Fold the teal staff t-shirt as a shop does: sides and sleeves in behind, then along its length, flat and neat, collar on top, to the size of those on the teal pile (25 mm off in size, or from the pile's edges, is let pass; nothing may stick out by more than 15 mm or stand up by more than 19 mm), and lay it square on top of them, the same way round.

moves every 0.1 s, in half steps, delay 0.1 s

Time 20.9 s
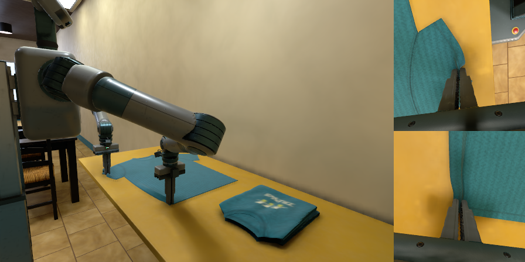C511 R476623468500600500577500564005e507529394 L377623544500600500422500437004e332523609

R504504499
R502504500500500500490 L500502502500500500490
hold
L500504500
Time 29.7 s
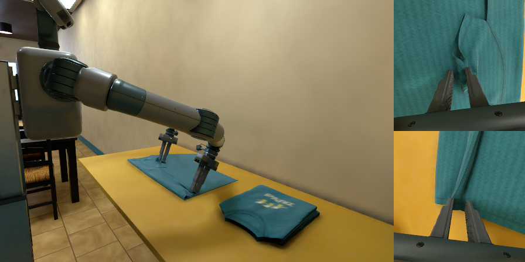C511 R503619489461587468567550555024e507528434 L447619601473594478427465440024e390521591

R518502514517500480500 L515502520514500484500
R518502516519500477500 L519502520514500482500e489486512
R520502517519500479500 L521502521514500484500
R521502519517500480500 L523500521514500482500
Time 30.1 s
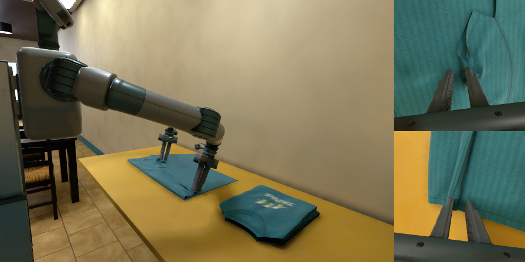C511 R506620492472593477572537559024e508526428 L449620604482597485425477438024e386518594

R523502519515500480500 L523500523514500482500
R523500519515500480500 L524500525514500482500
R523500519516500482500 L526500527514500482500
R523500519516500482500 L528498527514500484500
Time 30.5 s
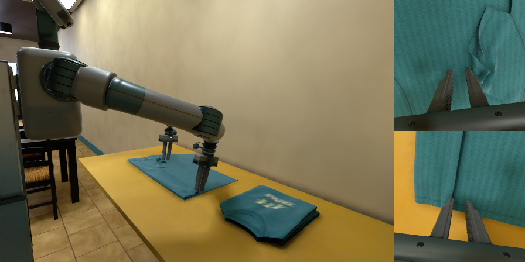C511 R510620495483597486575522562024e509525425 L454620609492599493423489437024e384516596

R523500519514500484500 L527496525510500487500
R523498519512500486503 L526496525509500491503
R525490519511500488500 L525488523505500493500
R525478521511500488505 L523480519503500496505
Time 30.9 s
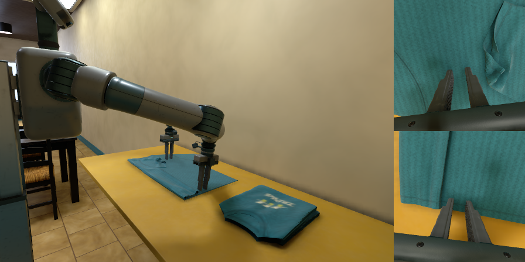C511 R514620499492599493577510563027e509524423 L459620613499600499423499437027e384516595

R525462521509500489500e507474505 L522462517
R525448521507500491508e507468507 L520446517500500500508
R525432523505500493500 L519432518
R523428521505500495500 L516428514
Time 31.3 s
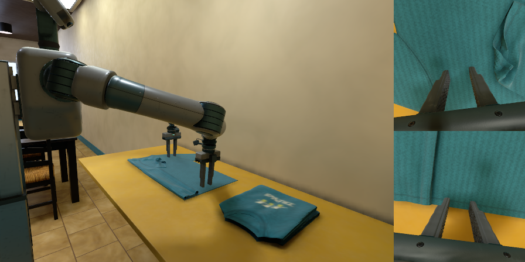C511 R519614502498600498577503563040e511519423 L463614617500600500423500437040e387513594

R516444516 L511446509
R507470507502500498500
hold
hold
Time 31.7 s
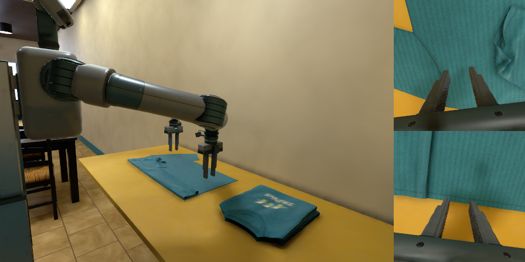C511 R522606505500600500577500563040e511516423 L465606618500600500423500437040e388509594

hold
hold
L476498483500500500489
L453498468500500500480
R498498498 L438500456
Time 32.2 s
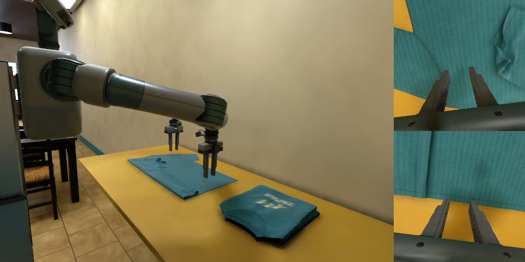C511 R522606505500600500577500563040e511516423 L464606617500600500423500437023e384508597

L433502454500500498493
L435506452
L439508454498500500496
L441508453
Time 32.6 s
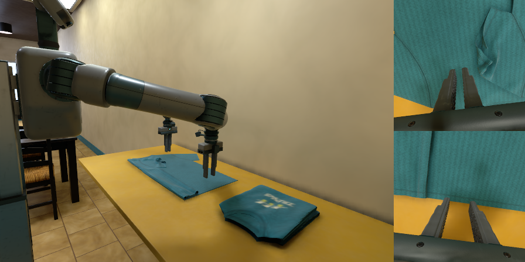C511 R522606505500600500577500563040e511516423 L453607610501600500423501437008e373505603

L444508455
L441512453e464494515
L439516452500500500492
L441522453
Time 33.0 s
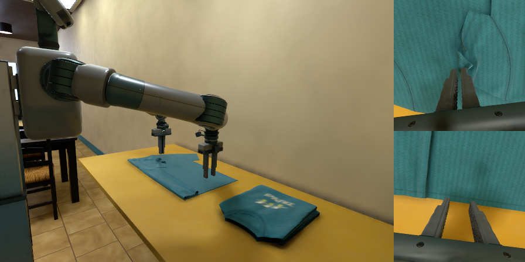C511 R522606505500600500577500563040e511516423 L444609602500600500423500437000e365504606

L446526457
L457528465
L466528474
L477530481
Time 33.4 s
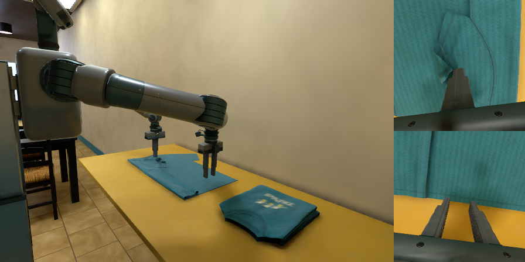C511 R522606505500600500577500563040e511516423 L435613595500600500423501437000e360505608

L484532486
L488532489
L493530493
L498520498
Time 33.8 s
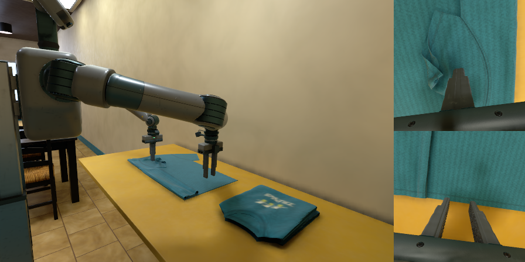C511 R522606505500600500577500563040e511516423 L432619593500600500423500437000e360508607

L504512503
L514504512
L523502519
L527500525
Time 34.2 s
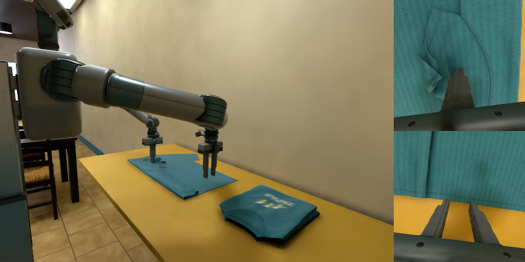C511 R522606505500600500577500563040e511516423 L434621594500600500423500437000e362510607

L527500525
L525498523
L523498521
L523496521
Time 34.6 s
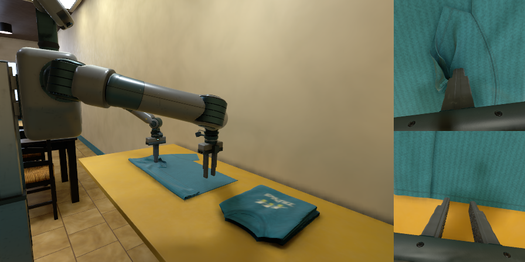C511 R522606505500600500577500563040e511516423 L439622599500600500423500437000e365511605

L523498521
L523498521
L523498521
L521498521
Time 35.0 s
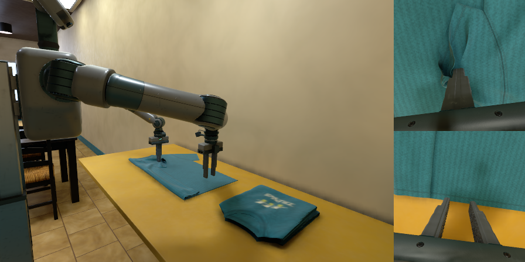C511 R522606505500600500577500563040e511516423 L443622602500600500423500437000e368512604

L521498519
L514498514
Le515500492
hold
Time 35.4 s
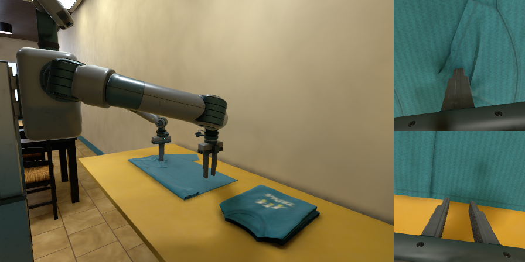C511 R522606505500600500577500563040e511516423 L446622606500600500423500437000e371513603

hold
hold
hold
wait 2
L500498500
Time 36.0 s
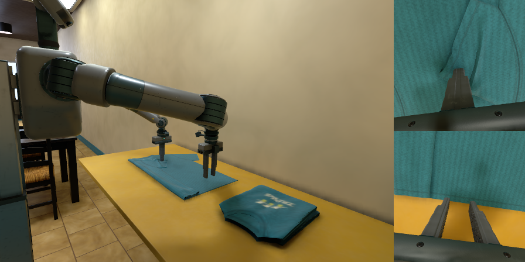C511 R522606505500600500577500563040e511516423 L446622606500600500423500437000e371512603

hold
hold
hold
R500500500 L504498503
L511496509
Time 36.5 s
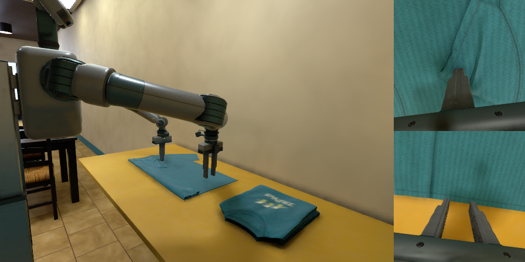C511 R522606505500600500577500563040e511516423 L447622606500600500423500437000e372512602

R502502502 L518494512
R503502504 L522492511
R504504503 L524488513500502500500
R504502503 L526482511500506500512
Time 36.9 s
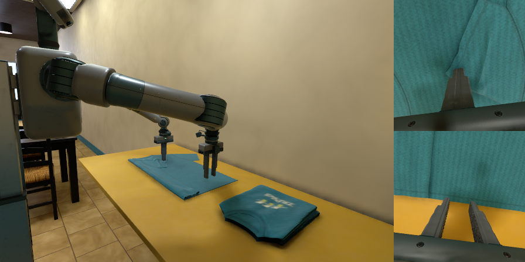C511 R522607506500600500577500563040e511516424 L450621608500600500423500437000e375513601

R504504503 L529474508500516500500
R504504503 L533466504502526500513
R504504503 L533460502502534500500
R505504505 L534458499500536500507
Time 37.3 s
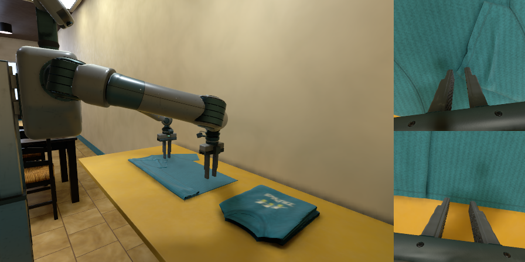C511 R524608506500600500577500563040e511517425 L456616610500600500415500447023e379512599

R505504505 L534460499500536500500
R505504505 L534464499500534500506
R504504503 L534468499500534500500
R503502504 L532472498500534500504
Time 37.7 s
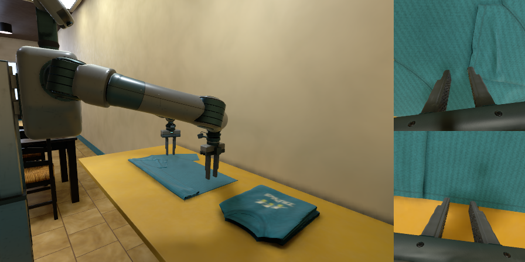C511 R525609507500600500577500563040e511517426 L462610610500600500406500466036e384510597

R503502504 L532474498500534500500
L530478496500532498500
R500500500 L520484497502522500500
L508490499502512500500
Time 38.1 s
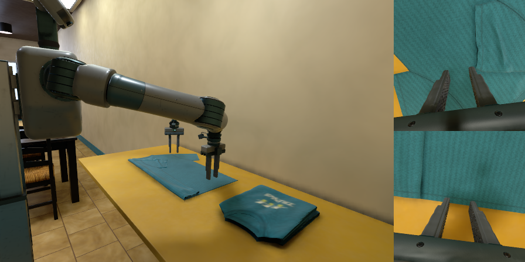C511 R525610508500600500577500563040e510518427 L467607610500600500401500484040e388509594

hold
hold
R498498500
hold
hold
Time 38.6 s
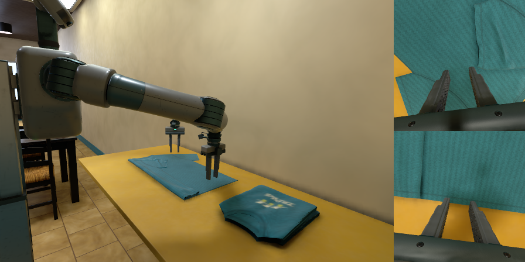C511 R525610508500600500577500563040e510518427 L468606610500600500401500486040e389509594

hold
B505500500
B514500500
B525500499
B534500499
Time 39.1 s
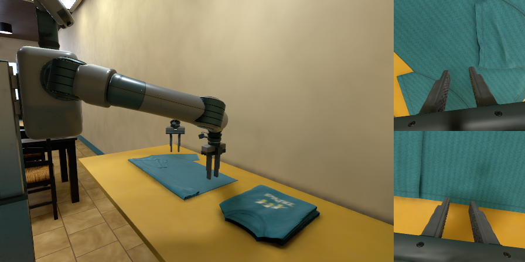C511 R528609510500600500577500563040e514518431 L470605611500600501401500486040e393509597

B540500499
B544500499
B546499499
B544499499
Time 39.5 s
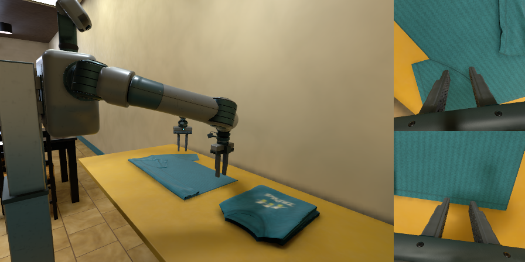C511 R542610521500600500578500563040e528518441 L485607622500600500401500486040e407509608

B540500499
B534500499
B526500499
B516500500
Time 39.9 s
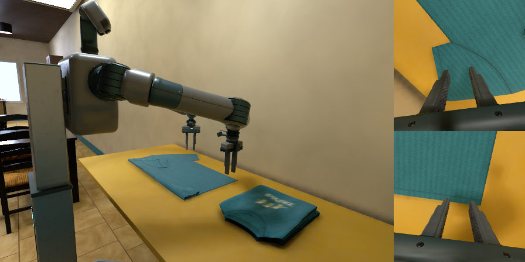C511 R554610530500600500578500563040e539518449 L497607632500600500401500486040e418509617

hold
hold
L496496497
hold
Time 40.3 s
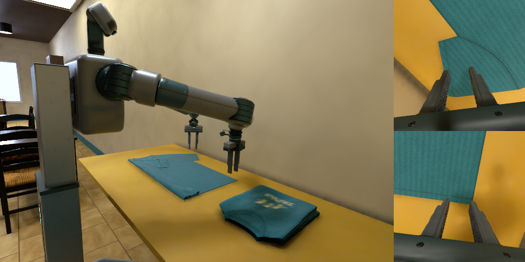C511 R556609531500600500578500563040e541518450 L499606633500600500401500486040e419509619

hold
hold
hold
hold
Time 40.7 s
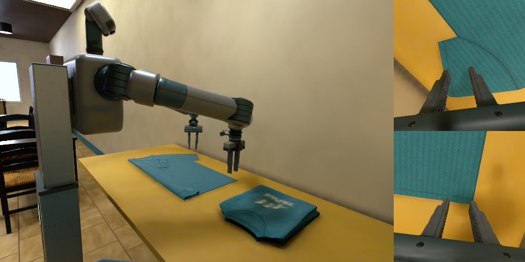C511 R556610532500600500578500563040e540518451 L499607634500600500401500486040e420509618

hold
hold
hold
hold
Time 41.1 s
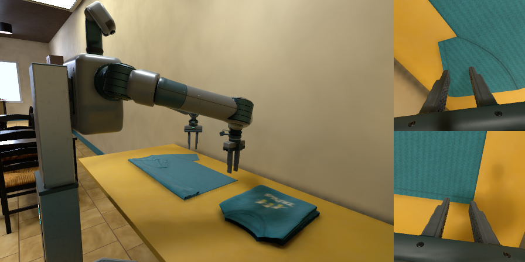C511 R556610532500600500578500563040e541518451 L499606633500600500401500486040e420509618

R498506502 L500508502
R501514504 L503518506
R501524506 L507530509
R503528506 L510536511
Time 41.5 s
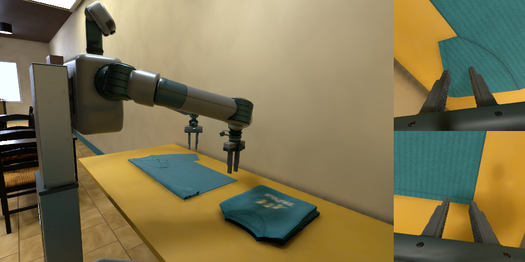C511 R556611532500600500578500563040e540519452 L500608634500600500401500486040e421511617

R503530506500498500500 L512540511
R503530506 L510540511
R501530506 L507536509
R501528504 L505532505
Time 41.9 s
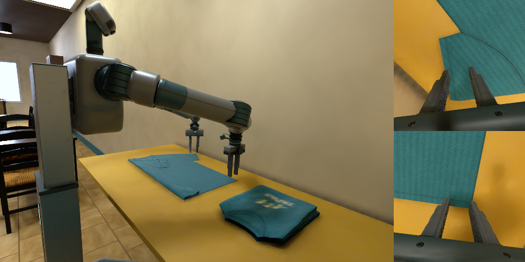C511 R557617533499600500577500564040e539522454 L502615636500600500401500486040e426517612

R500524502 L503530504
R498520502 L500526502
R498518500 L498522500
R498516500 L498516498
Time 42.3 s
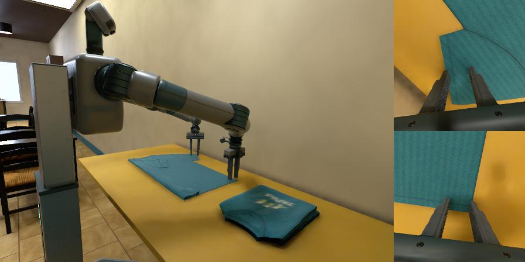C511 R557621534500600500577500564040e538525456 L503621637500600500401500486040e429522609

R498512498 L498510498
L498508498
R498504498
hold
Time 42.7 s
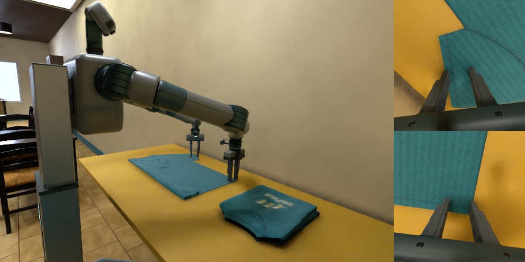C511 R557623534500600500577500564040e538525456 L503623637500600500401500486040e429523607

hold
R496504497500500500493 L492500497500500500494
R491504493500500500490 L488500498500500500490
R491504493 L486500498
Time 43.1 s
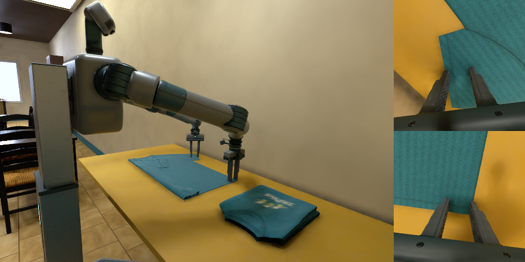C511 R557623534500600500577500564030e538525456 L503623637500600500401500486030e429523608

R491504491500500500494 L486500498500500500494
R491504491 L485500496
R491504493500500500495 L487500496500500500495
R491504493 L488500498
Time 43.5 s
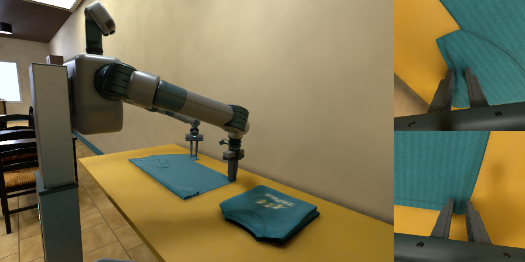C511 R556623533500600500577500564019e538525455 L501623637500600500401500486019e426522610

R491504493500500500495 L490500497500500500495
R491504491 L488500498
R491504491500500500496 L490502497500500500496
R491504491 L488500498
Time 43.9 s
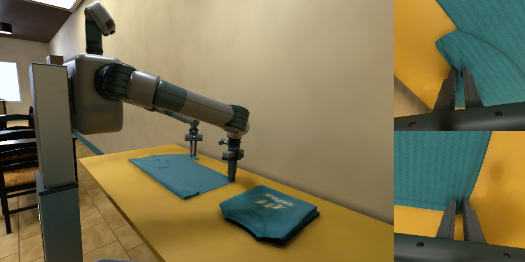C511 R555623532500600500577500564010e538525454 L500623637500600500401500486010e425521612

R491504493500500500495 L490500497500500502495
R491504493500500500495 L490500497500500502495
L492502497
L492502499
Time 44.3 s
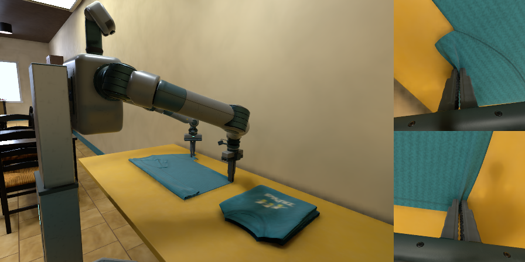C511 R554623532500600500577500564005e538525453 L499623637500600500401500486004e424521613

R495504495
R495504495500500500490 L494502499500500500490
hold
hold
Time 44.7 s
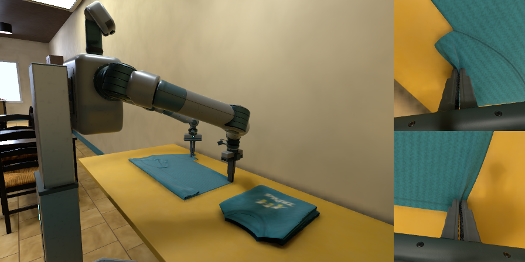C511 R554623531500600500577500564004e538525452 L499623637500600500401500486004e423521613

hold
R497494496502500498500 L494478499502498500500
R496484497503500496500 L491456495506498499500
R493476495505500493500 L489436491510496499500
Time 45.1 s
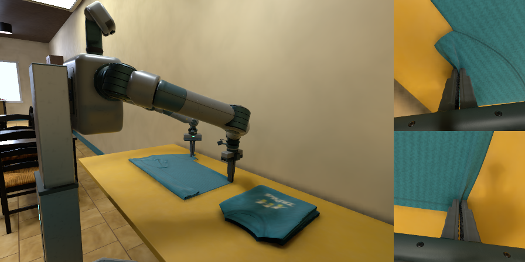C511 R554623531501600501577498564004e539525451 L498621637500600502401501485004e422519615

R491470493507500491500 L484430486512494500500
R491470491507500491500 L478430483514490502500
R489472491507500491500 L473434481517488504500
R487474492507500493500 L471438476519484504500
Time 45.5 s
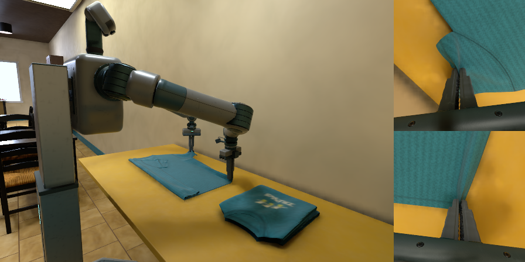C511 R553618530506600505577492563004e540522446 L495609634500599510402502481004e417508620

R486476488507500493500 L466442474519482504500
R482476486507500493500 L462444469519480504500
R482476484507500491500 L457448465519478504500e497448504
R480478485507500491500 L453452462520476501500
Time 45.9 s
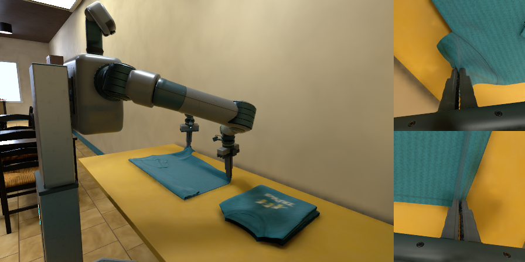C511 R550614528511599509576486563004e541520441 L490600629497598522404503471004e414498623

R480480483507500491500 L450456458520476499500
R480484483507500491500 L446460457520474499500
R477486481507500491500 L444466455520472497500
R475488481507500491500 L443470453518472496500
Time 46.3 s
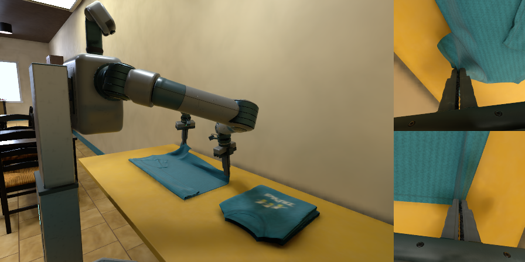C511 R547611525516598513575479562004e541520435 L481593622494594533410509457004e413491624

R473488479507500493500 L441476451517470492500
R473490479507500493500 L439480452515470490500
R473492479507500493500 L437486452513470488500
R473496479507500491500 L437494450510472487500
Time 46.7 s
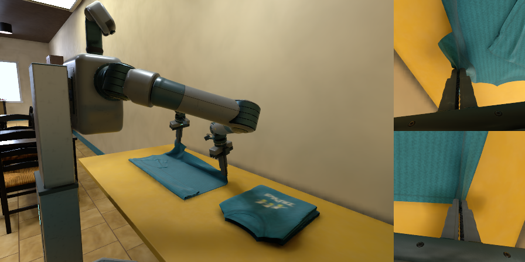C511 R543610522520596517574473561004e541520430 L471590614493591540419518444004e411488625

R475498479507500491500e497502478 L437498450510472485500e486504504
R475500479507500491500 L439504450508472481500e489510506
R475500479507500491500 L439508450505472479500e485514508
R475502479507500491500 L441514451501474480500
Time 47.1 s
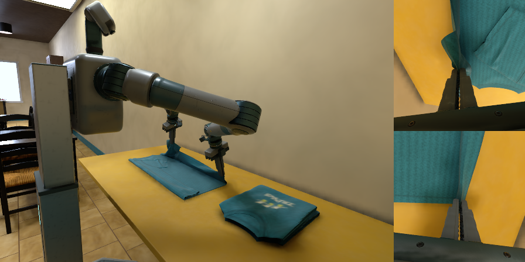C511 R539610518525594521573467560004e540521425 L461590606496590544432529433004e408489626

R475504481507500491500 L441520453499474478500
R475506481507500491500 L444526455499476478500
R477510481507500491500 L446530459497478476500
R480510483507500491500 L450534460497480478500
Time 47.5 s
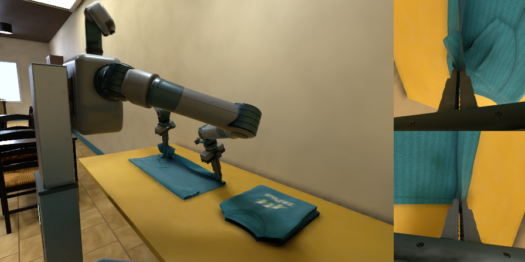C511 R535611515530592525571461559004e539523421 L452594598502590543446537424004e403495628

R480512485507500491500 L455538462495480478500
R480514487507500491500 L457542465495482478500
R482514488507500491500 L462546469495484478500
R485516490507500491500 L464548473495486480500e474554503
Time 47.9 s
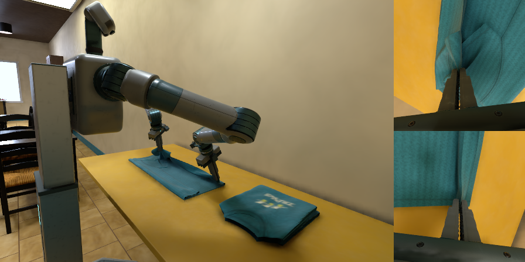C511 R532614513534590528569455557004e537527418 L444601592508591541460541418004e398505630

R487516490507500491500 L469550476498488482500
R489518491507500493500 L475552479498492486500
R491518491505500495500 L480556483499494490500
R493520495 L486558488499494492500
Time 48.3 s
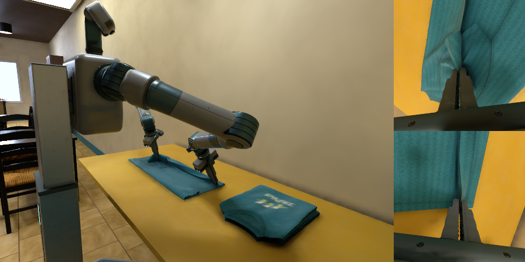C511 R530617511538587531567451555004e536530416 L440610589514590541468543415004e395514630

R496518497 L489556491
R498514498 L494538497
R498506498 L496520499
L498504498500500500500
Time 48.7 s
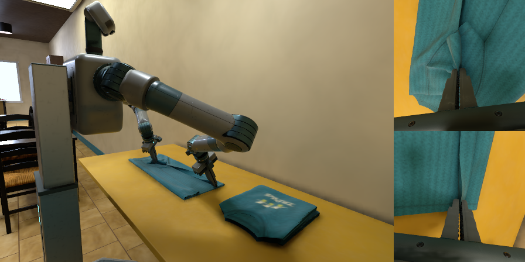C511 R530620511538587532567450555004e535532416 L439618588515590541471543415004e394521628

hold
hold
hold
R498496500500500500510 L498498502494500503515e498486502
R498494498498500500517 L501498504489500506529e489476510
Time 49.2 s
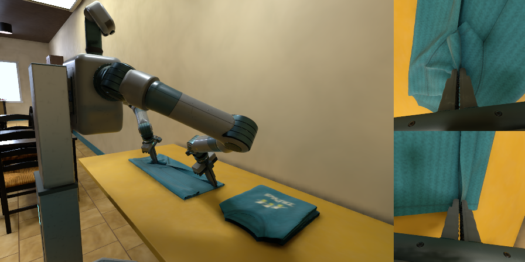C511 R529620511538587532567450555013e535532416 L439618587514590540470543415019e394520628

R498494498498500502500 L501498504483500506500
R496494499497500504503 L498498502481498507503
R496496497495500507500 L498498500479498507500
R494496497493500507500 L498498500477500507500
